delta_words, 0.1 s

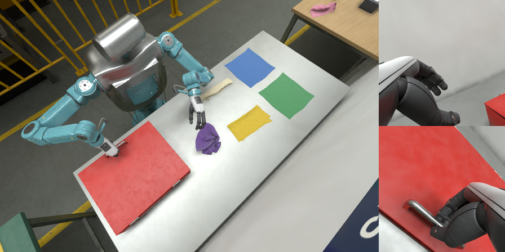R -427 887 250, -22 94 25, 62 33 -71, 1, tips 15 38 123, 21 55 125, 5 55 125. L -7 795 341, -17 76 -63, -55 46 70, 44, tips 15 -18 125, 21 -76 125, 4 -76 126. Base. Camera 1039, -4 92 39, 100 4 0

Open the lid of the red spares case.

R right 3 up 20 near 3 tipaway 0 close 1t503521491i499485494m500493496 L right 0 open 1t500500500i500500500m500500500 B500500500
